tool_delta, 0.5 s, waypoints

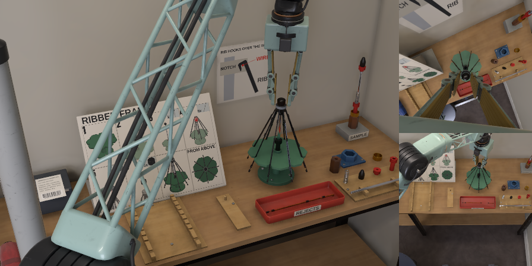R 237 744 1417, 0 100 0, 98 0 -18, 34. Camera 1036, -1 52 85, 100 1 0

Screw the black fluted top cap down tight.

R500500500500500412500
